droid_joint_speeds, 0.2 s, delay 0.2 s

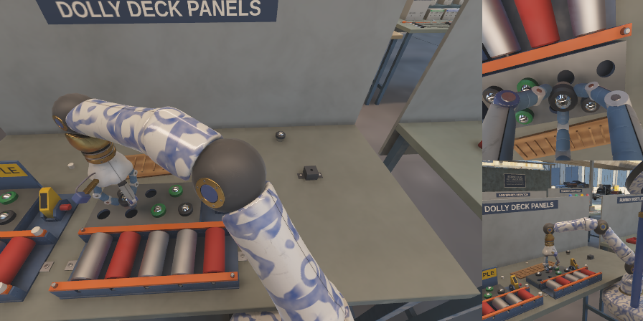R joints -40 35 22 64 -13 84 13, 392 428 947, -1 -1 -100, 69 72 -1, 33, tips 0 -25 146, 22 13 146, -20 13 146. Torso joints 389. Base. Camera 23 148 1419, 73 -4 -69, -5 -100 0

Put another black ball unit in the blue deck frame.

[-0.01, 0.01, 0.00, 0.01, 0.00, -0.02, 0.01, 0.87, 0.000, 0.000, 0.000, 0.000, 0.000, 0.000, 0.000, 0.000, 0.000, 0.000, 0.000, 0.000, 0.00]
